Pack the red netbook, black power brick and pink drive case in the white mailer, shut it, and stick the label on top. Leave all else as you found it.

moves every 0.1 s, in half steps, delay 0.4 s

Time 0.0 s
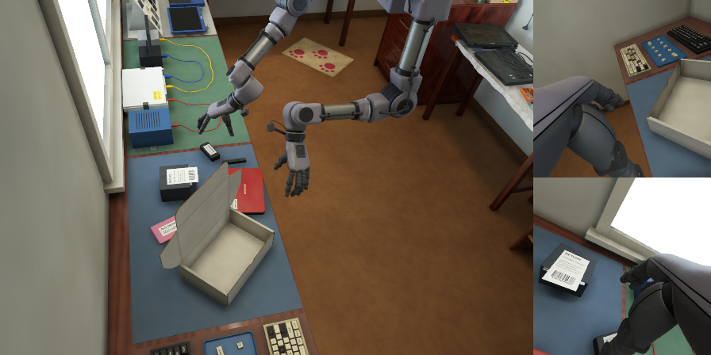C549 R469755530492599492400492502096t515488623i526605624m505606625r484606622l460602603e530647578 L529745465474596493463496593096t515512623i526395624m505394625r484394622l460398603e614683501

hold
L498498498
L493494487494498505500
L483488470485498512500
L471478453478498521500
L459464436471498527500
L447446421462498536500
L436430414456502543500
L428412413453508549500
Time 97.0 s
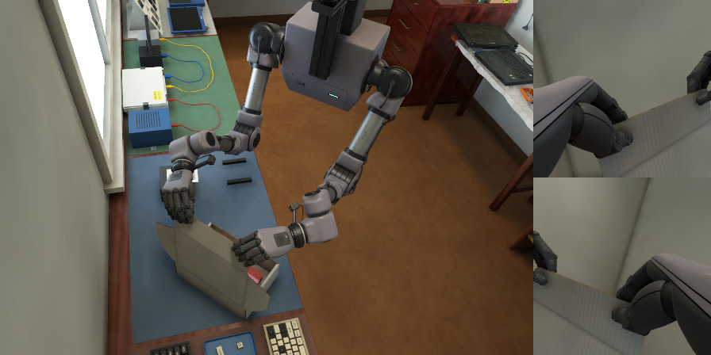C549 R462724409524559423480425437000t517545622i522560627m505553626r489549622l471550610e497749521 L497725385420559491551575543000t517455622i522440627m505447624r489450622l471449609e579744468

R502526504t500517493i499491496m500492496r501492496 L502524504498502502500t500483493i499511495
Ri500494497l500499499 Li499508497m500506497
R502512500502498498500
hold
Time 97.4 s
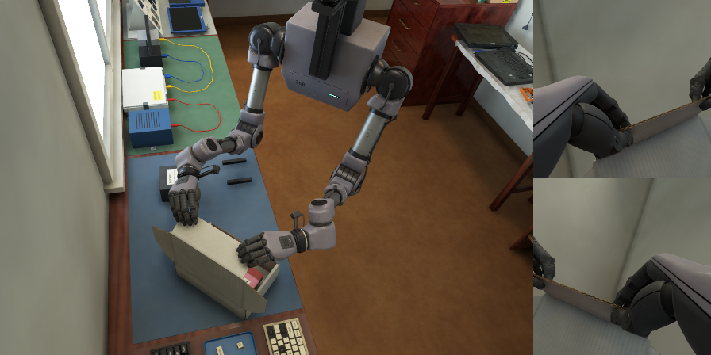C549 R464732411521551417483418446000t516539624i521553625m505553625r489553623l471550610e500753528 L499732388415551486544582537000t516461624i521447624m505446625r489447623l471450609e584749473

hold
R500514500t500514495i500496499m500494498r501493497 L502512502t500486495i500506498m500505498r500505498
R500518500t500505498i500499499m500498499r500498499l500499500 L502516502t500495498i500502499m500502499r500502499
R500522502t500499500i500501500m500501500r500501500l500501500 L502522502t500501500i500500499m500500499r500500499l500499500
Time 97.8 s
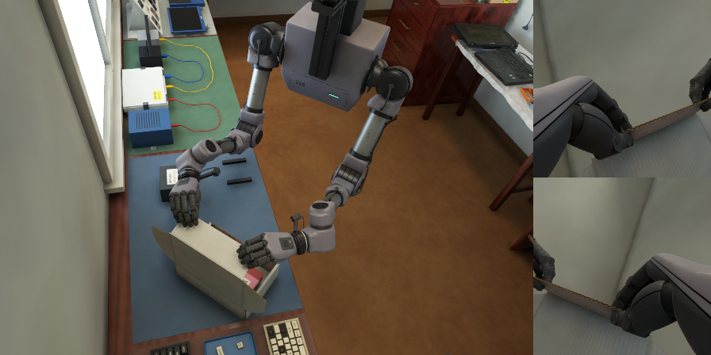C549 R464732411521550416483417446000t516539624i521553624m505554625r489553623l471551609e499753529 L499732388415551486543583536000t515461624i521447625m505446625r489447623l471449610e585749473

R503526506506500497500 L504526504506500497500i500499500m500500499r500500499
R505532510508500497500l500501500 L509532509508500495500m500499500
R507538513510500495500t500501499i500502500m500500499r500499499 L511538511509500493500t500498499i500498500r500501500l500500499
R505546511511498495500t501501499i500504500m500501499r500499499l499503500 L509544511509502493500t501499499i500497500m500499499r500502499l500498500
R505552510511498495500t501499498i501508500m500505498r500501497l499505499 L509552509509502491500t501501498i501493500m500496498r500498499l499496499
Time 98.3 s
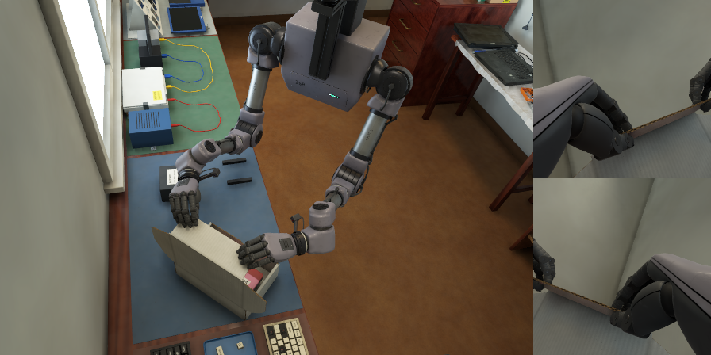C549 R464734411521550416483417446003t515536625i521553624m505555626r489556624l471552610e499753530 L499734388415551486543583536003t515464625i521446624m505444625r488444623l471448610e586749473

R503556508511500495500t502498498i501511501m500509498r500504496l497514499 L505556506511500491500t502502498i501490501m500492499r500497496l497488499
R502554504513500494500t501494498i501513501m500512499r500503495l497515499 L502554504513500491500t501505498i501488501m500489500r500498495l498488498
R498532500511500495500t500489500i501513501m500511500r499507497l498510500 L502536500509500493500t500510500i501488501m500489501r499493497l497486499
R498512498510500495500t499489501i501512501m500510501r499511498l498510500 L502514496509500493500t500511500i501488500m500489500r499490497l498490500
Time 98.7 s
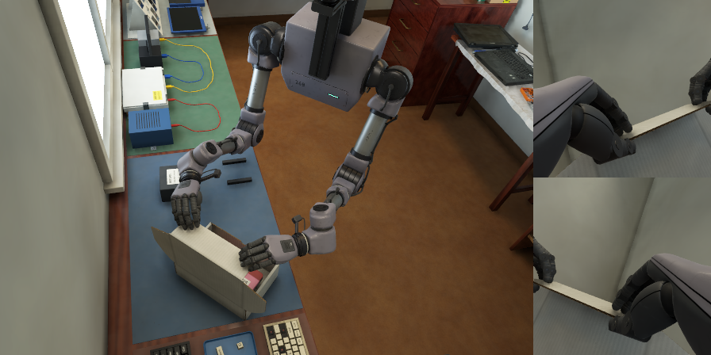C549 R464739413522554418483420443014t514528626i521556624m505559626r488566626l470558610e500754533 L501739389416553487546581538014t514472626i521444625m505441626r488433626l469441611e588750475

R502484502512498497500t499490501i501511501m500509501r499514498l498509500 L502486502509500491500t500510500i501489499m500490500r499487498l498492500
R505458506514498496500i501506500r499511500 L503460506509500489500t500507500r499489498l499494500
R499444510513500494500t500496500 L506444503511500489500i500496500r499494499
R492440515515502492500r500498502 L514440498513500489500r500498500
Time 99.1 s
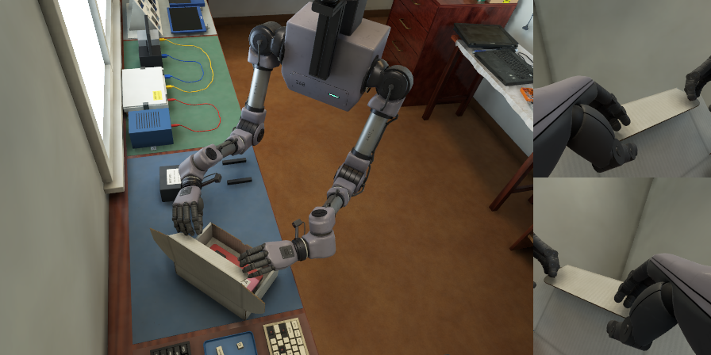C549 R465748414523559423480425437034t515523624i523571625m505572625r487571620l467571609e501755533 L502748390420559490550575543032t515477624i523430626m505429625r487427621l467427609e588751475

R471442525519500486500 L537440486521500490500r500503502
R448448536520500478500 L559446467527502491500r500504503
R427460534519500472500r500498501 L561462447534500494500r500504502
R416480521518502464500 L553480430542498497500r500503501
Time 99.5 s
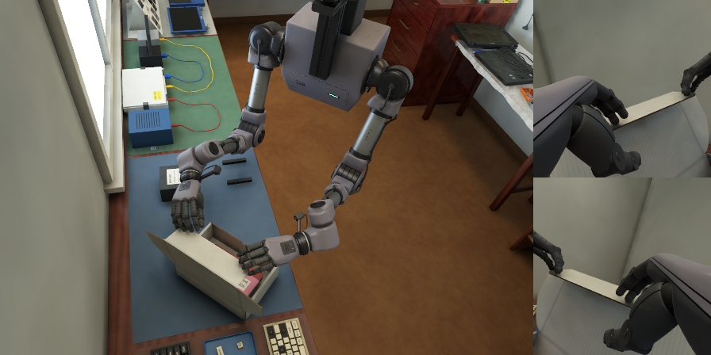C549 R465740417526565429478432430049t515515625i523579625m505579626r486584620l465580609e500753529 L504740391425565495556568548049t515485624i523421625m505421625r486416619l465420609e584749474

R396508503519506454500 L544506405551494502500
R382528489518508448500 L538528387555490506500
R398534485517512456500 L530536402547488503500
R422536490519514468500 L522536429536486496500
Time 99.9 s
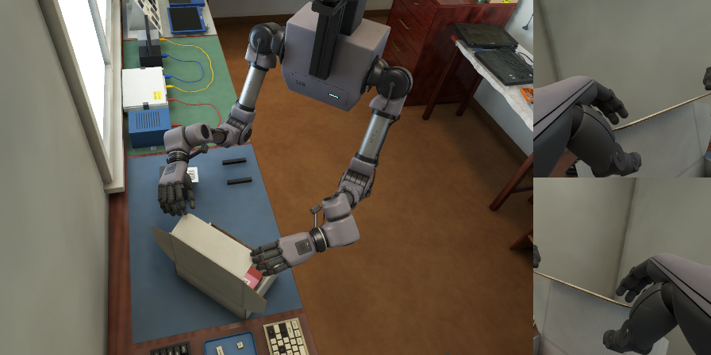C549 R453730424538569439467448421050t515514624i523579625m505579626r486580622l465580609e479748532 L515730383429569510559552562050t515486624i523421625m505421625r486419621l465420609e594743458

R449538498520512480500 L519538454527488491500
R466534500519510486500 L514536466521490488500
R478526498515508492500 L508526477515492488500
R488516497510506497500 L503514488507494493500
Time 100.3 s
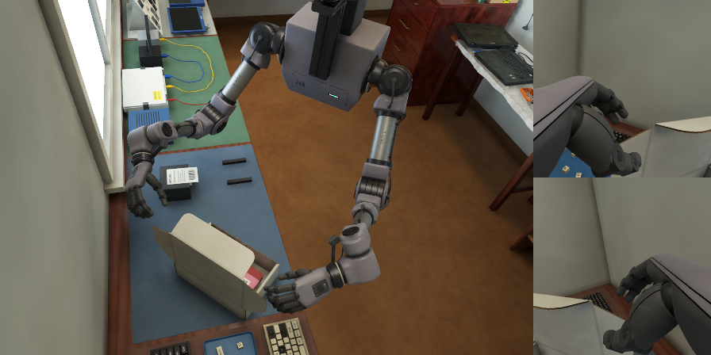C549 R431735422557560444447475419050t515514624i523579625m505579626r486579622l465580609e463738530 L522735362426560530554526580050t515486624i523421625m505421625r486420621l465420609e596729442

L502508496
R500504502502500500500 L500504500500500498500
hold
L500500500500500500500
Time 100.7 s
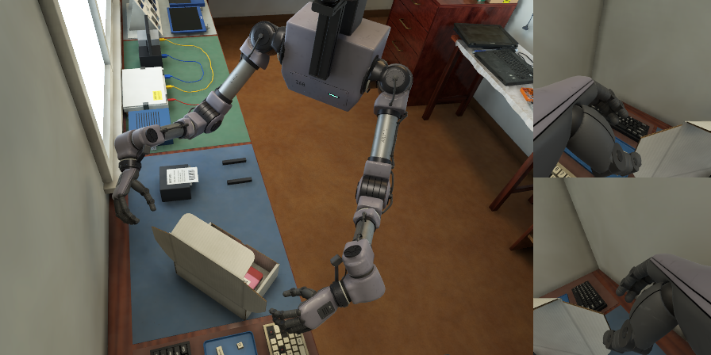C549 R424741422560561448440490420050t515514624i523579625m505579626r486579622l465580609e461736527 L525741356428561534549510587050t515486624i523421625m505421625r486420621l465420609e594724438

R502500498t500502500i500498500m500497500r500498500l500498500 Lt500498500i500502500m500501500r500502500l501503500
R506504495t500505500i500495500m500494500r500495500l501495500 L494506503502500500500t500495500i500505500m500505500r500505500l501506500
R511510489502500498500 L485510506
R516516484502498498500t500505500i500495500m500494500r500495500l501495500 L477516509502502498500t500496500i500505500m500505500r500505500l501505500
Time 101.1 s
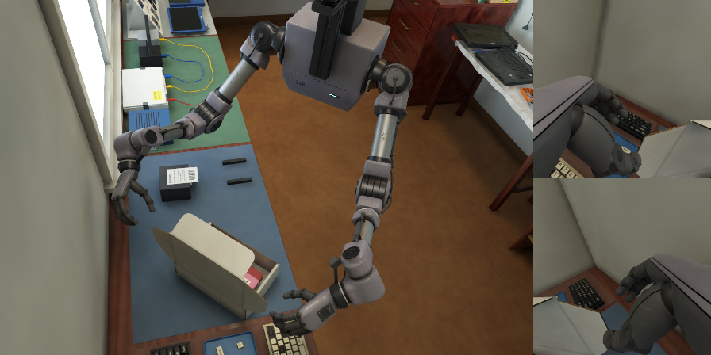C549 R424742422560561448440492421050t515514624i523579625m505579626r486579622l465580609e461736527 L525742356429562534549509587050t515486624i523421625m505421625r486420621l465420609e594724438

R522520479502498498500t500504500i500495500m500494500r500495500l501495500 L473520511504504498500t500497500i500505500m500505500r500505500l501505500
R524520479504498498500t500504500i500495500m500494500r500494500l501495500 L473518511t500497500i500505500r500505500l501505500
R522518481t500504500i500495500m500494500r501494500l501495500 L475516511502500498500t500497500i500505500m500504500r500505500l501505500
R521516486502500500500t500505500i500495500m500494500r501494500l501495500 L477516513502500498500t500496500i500505500m500504500r500504500l501505500
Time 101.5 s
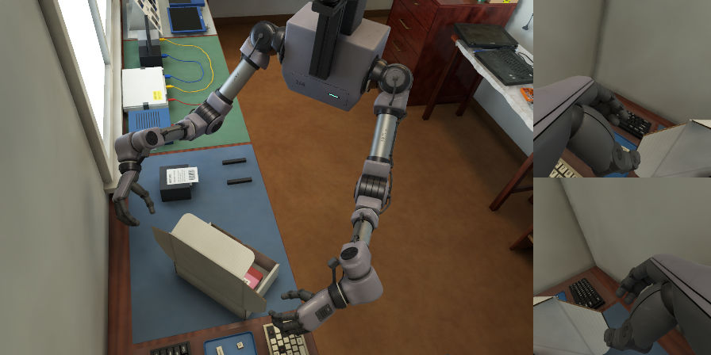C549 R426743421560561449440493420041t515518625i523575625m505574626r487575622l466575609e463736525 L523744357429561535549508587041t515482624i523425625m505425625r487425621l466425609e592724439

R519514488502500500500t500505500i500495500m500494500r501494500l501495500 L479514512i500505500m500504500r500504500l501505500
R517510490t500505500i499495500m500494500r501494500l501495500 L485512510502500500500t500496500i500505500m500504500r500504500l501505500
R511508493502500498500t500505500i499495500m500494500r501494500l501495500 L489508507t500496500i500505500m500505500r500504500l501504500
R508506497t500505500i499495500m500494500r501494500l501495500 L493506507502500498500t500496500i500505500r500504500l501504500
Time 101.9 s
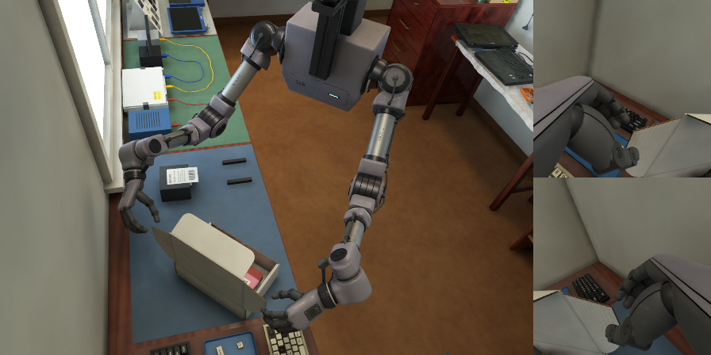C549 R430748416562561451441495420030t515523625i522569625m505566626r487568622l467570609e467737521 L518747359431562537550505586033t515478624i522431625m505430625r487431621l467431609e588724440

R504502500502502500500t500505500i499494500m500494500r501494500l501495500 L496502504502498498500t500496500i500505500m500505500r500504500l501504500
R502500502502504500500t500505500i499494500m500494500r501494500l501495500 L500500504502496500500t500496500i499505500m500505500r500504500l501504500
R502500504502506498500t500505500i499494500m500494499r501494500l501495500 L502500504502494500500t500496500i499506500r500504500l501505500
R505500508502514498500t500506500i499494500r500494499l501495500 L505502508504486498500t500496500i499506500m500505500r500505500l501505500
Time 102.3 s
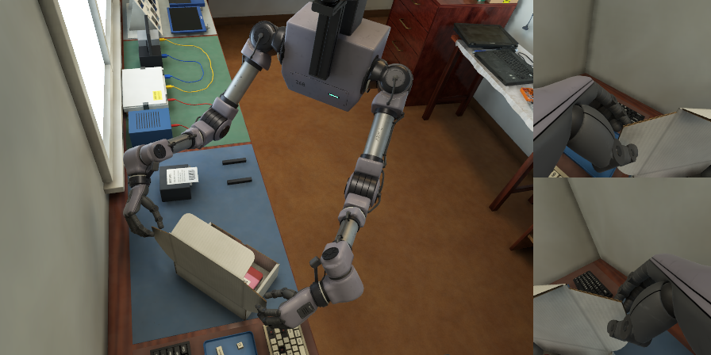C549 R434750415562561452441497419017t515529625i522563626m505559626r488561622l469563609e469737520 L514750361431561538551504586023t515474624i522437625m505435625r488436621l469437609e586725441

R509500511504524498500t500506499i499494499m500498499l501494500 L505500511504478498500t500496500i499506500m500505500r500505500l501505500
R518502516504536496500t500504500 L510502521504464500500t500496500i500505499m500505500r500505500l501505500
R524502519504546496500t501506498m500496498r500496500l501494500 L511500529506454499500t500496500m500505500r500505500
R528500521503542494500t502512496i500495498m500493497l501495500 L508500535508458499500t500496500i500502500m500505500r500505500
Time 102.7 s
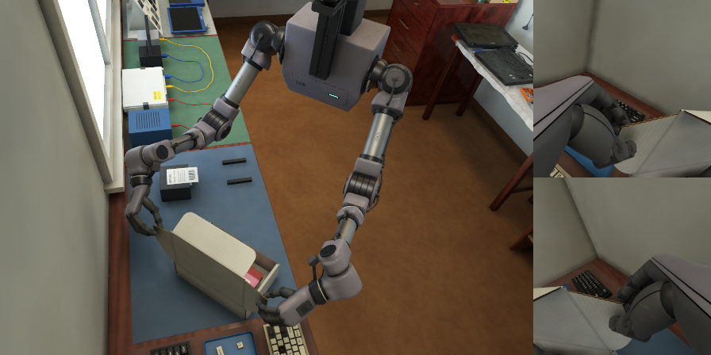C549 R434750415561561450438498422005t515535625i521556626m505552626r489554622l470557609e471739521 L514750362430562536547502588012t515469624i521443626m505441625r488440621l470442609e586728444

R532500517505534493500t503517493i499493496m500492496r500497499 L506498534508466499500t500496500r500499500
R535498510505526491500i499493497r500495498 L498498534508474499500t500495498i500502499m500501499r500502499l501503500
R539498508503518492500t503517494m500492496 L494498539508482499500t501489496i500506497m500502498r500504498
R539496506501510492500 L492500539508490499500t502485494i499508496m500504497
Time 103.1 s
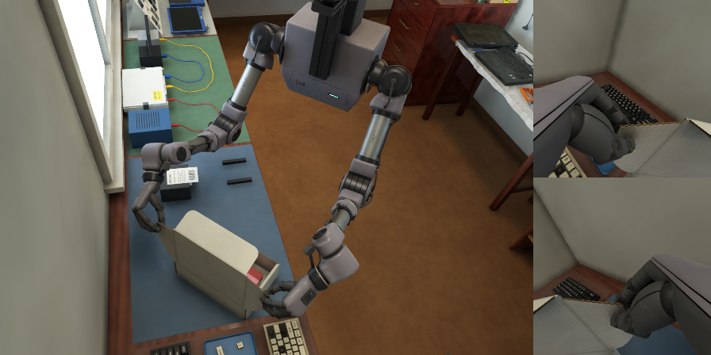C549 R437750419546562437418502442001t514537625i521551625m505553626r489551622l471551610e485748525 L516750366423562518521498598002t515465624i521449625m505446626r489445622l471448609e585741458

R537496504499504494500i499492497 L488500536506496501500i499509496m500505497
R532496498500502496500m500493497r500499499 L485500528i499512495m500506497l500501500
R528496495 L483502524i499511496m500505498
R517496494500498498500 L488500515502502500500
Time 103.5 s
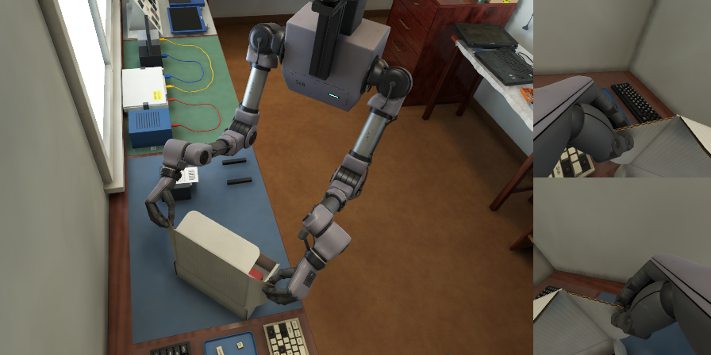C549 R444750422538562431410508458000t515538624i521551625m505552626r489549622l472548610e497750524 L517749373422562507503492600000t515462623i521448625m505447625r489446621l471450609e581745469

Lm500504498
L489502505
hold
hold
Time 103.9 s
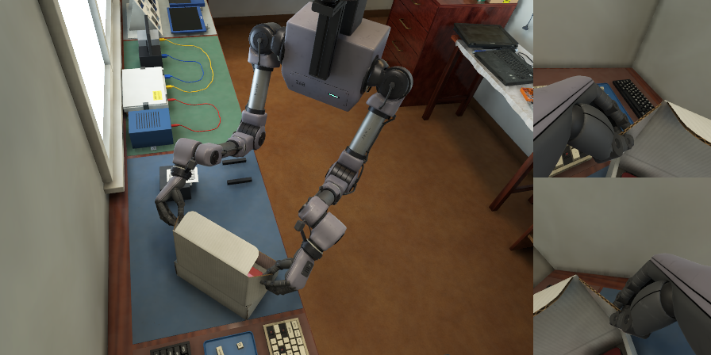C549 R449750422537562430409510460001t517537625i521553626m505551626r489547620l472548610e502751523 L516749378421562506501491600000t516462623i521446626m505447625r489449620l472451609e578746473

R500502502498492500500t499513495i499492497m500496498 L500506504500508502500t500490497i499510497m500503499
R493504509496486502500t500505498i500497499m500499499 L510508503496510502500t500497499i500503499m500501500
R485506514496482504500t500499500i500501500m500501500 L520508502494512501500t500501500i500499500m500499500
R478504517497480508500r500501500l500501500 L526508497492514499500r500499500l500499500
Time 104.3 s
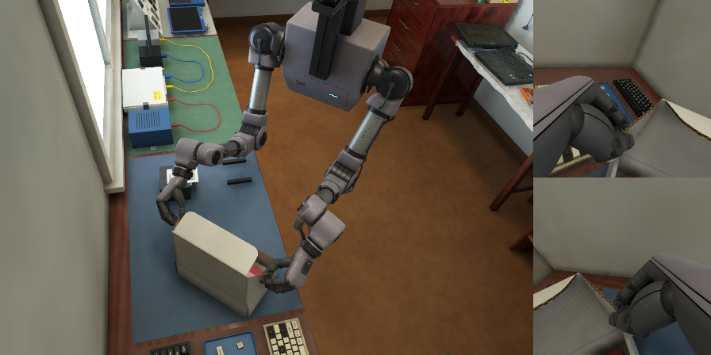C549 R449749422537562430409510460001t517537625i521553626m505551626r489547620l472548610e503751523 L516749378422562506500491600000t516462623i521445626m505447625r489449620l472452609e578746473

R470500515495480513500t501499500i500502500m500501500r500502500l500502500 L529502485488518497500t500501500i500498500m500499500r500498500l500498500
R465498514496478515500t501499500m500501500r500502500 L529498473484522498500t500501500m500499500r500498500
R460498504496478515500t500497500i500503500m500503500r500504500l499504500 L522496463484524498500t500503500i500496500m500497500r500497500l499496500
R455496493494478515500t499494500i501507500m500508500r499509501l498508500 L513496456484524500500t500507500i501492499m500492499r499491501l498492500
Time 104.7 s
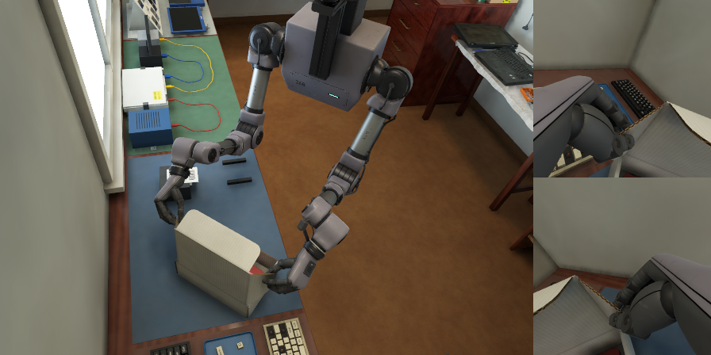C549 R447751425541562433412506453002t516536625i521554626m505552626r489547620l472548610e495752528 L519750379422562509506494600002t516463624i521445626m505446625r489449621l472452609e584748472

R447494480493478513500t499491500i501510500m500511500r499514501l497512501 L504496445486522500500t499511500i501489499m500489500r499487501l497487501
R445496472493478513500t499490500i501511500m500513500r499511500l497514500 L499496438486520500500t499513500i501488499m500487500r499487501l497486500
R450496465493482511500t499489500i501511500m500512500r499511500l497515500 L491494441486518502500t499513501i501488500m500487501r499487500l497484500
R460496462493484511500t499489500i501511500m500512500r499512501 L484496447488516501500t500513500i501489500m500488500r499488500
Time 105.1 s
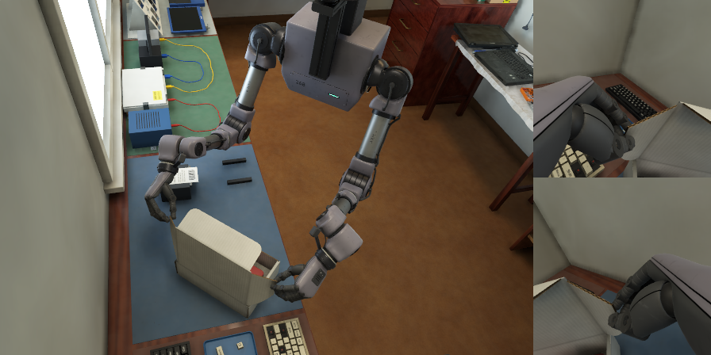C549 R439750427544564437421495439007t517534625i521556626m505555626r489551620l471551609e482750533 L524750372425564514522505597007t516465624i521442626m505444625r489446621l471449609e593745462

R476494460493486511500t499489500i501511500m500511500r499513501l497514500 L475496458488514501500t500512500i501489500m500489500r499487500l497485500
R488496461493488511500t500489500i501511500m500511500r499513501l498512500 L469494471488512501500t500512500i501489500m500489500r499488500l498489500
R508496465495490511500t500490500i501510500m500509500r499513500l497512500 L465496494488508499500t500508500
R525496475497492510500t500495500 L467498512488508499500t500503500l499495500
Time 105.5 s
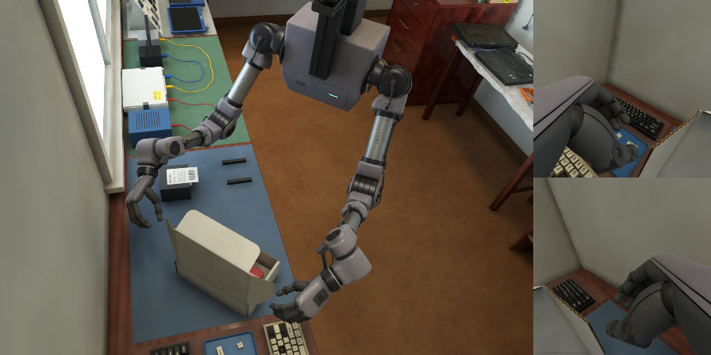C549 R428749420548565441432485428032t515522625i522569625m505570626r488565621l468568610e470742527 L523749360427565519537515592036t515479624i523428625m505429625r487430622l467431610e593735448

R535498492497492510500 L477500527490510499500t500499500i500499500
R537500506497488508500 L490496535492512499500
R540498514497484506500 L495498543492514499500
R544496515497482506500 L493498547494518499500
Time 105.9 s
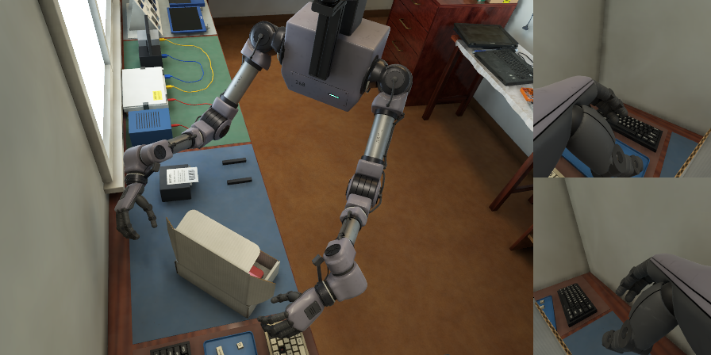C549 R427748412548566443441477423058t515510625i524582626m505582626r486582622l464583610e470738520 L516748356428567519544524586061t515492624i524416625m505417625r486416622l465419610e588729444

R550500513499480506500 L489500549494522499500
R551502506499478506500 L485502548494522499500
R548502501498476504500 L479502545494524499500
R546500497498474504500 L474500541496526500500t501501500
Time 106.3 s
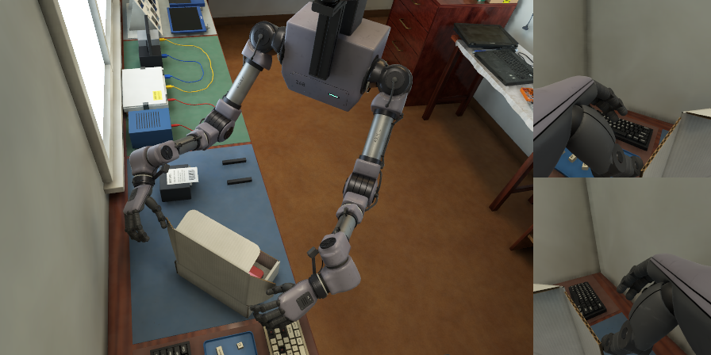C549 R436748413549568446450471418060t515509625i524584626m505584626r486585622l464585610e473741523 L514748364430568521553529580059t515490624i524416625m505416625r486416621l464416610e588734448

R541500487496474504500t503499500 L471500531496526500500
R534500480498474504500 L468500524496526500500t503501501
R528498477498476504500 L466500516496524500500t504500501
R522498478498480504500t504501500 L467500510496518498500t504500501
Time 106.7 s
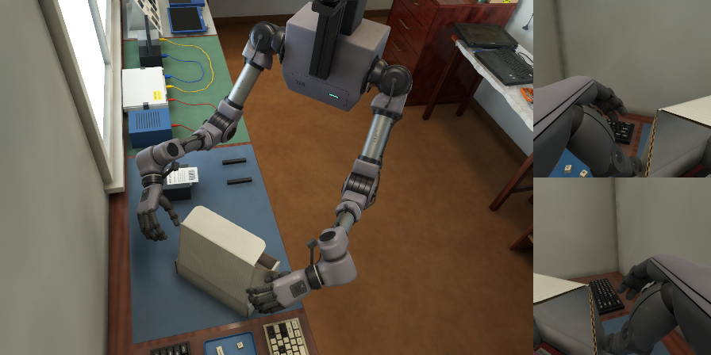C549 R446748415555570454466468411059t513510625i524584626m505584626r486585622l464585610e475742522 L510748374436571530566532568059t513490624i524416625m505416625r486416621l464416610e587734450

R513500487500490502500 L479500506498510498500t504498500
R506502495 L490502505500504500500
R504502500500500498500t503503500 Lt504497500
Lt504497500
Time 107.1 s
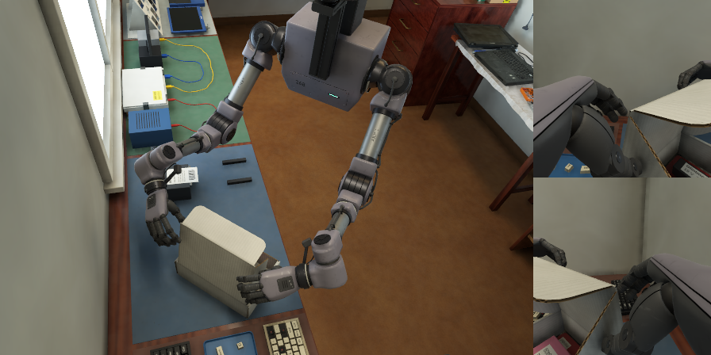C549 R453748411559572464485466407062t514507624i524584626m505584626r486585622l464585610e474737515 L504748379442572539578534553062t513493625i524416625m505416625r486416621l464416610e582728446

Rt503503500
hold
Lt503497500
Rt502503500 L500502500
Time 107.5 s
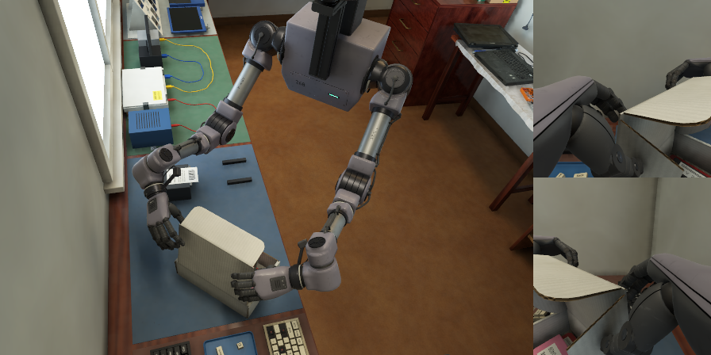C549 R455748410561572466488466407061t515508624i524584626m505584626r486585622l464585610e474736514 L502748380444572540580534550061t515492624i524416625m505416625r486416621l464416610e581727445

R505504506500500500500 L503504506
R507508513 L508508515500498502500t503497501
R513514523498500500500 L515514527498496502500
R517520530496500500500t501501500 L520520534498496502500
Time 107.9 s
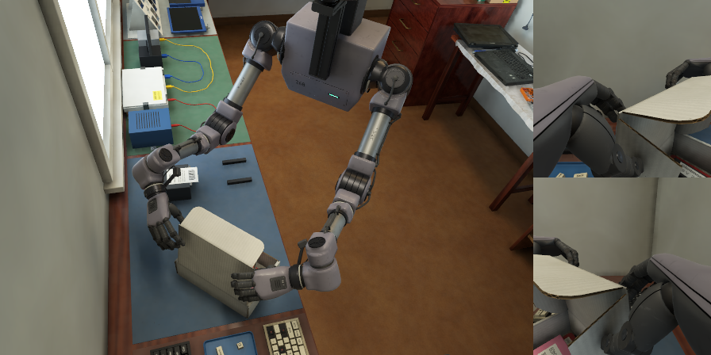C549 R455748410561572466488466407060t515509624i524584626m505584626r486585622l464585610e474736514 L502748380444572540580534550060t515491624i524416625m505416625r486416621l464416610e581727445

R520522532496498500500t501500500 L520522536498496504500t501499500
R517524530494498501500i500499500 L518522532499498506500t500499500
R517526528494500501500t501499500 L515526530499498506500t500500499
R517528526494500501500i500498500 L515528529497500506500t499500500
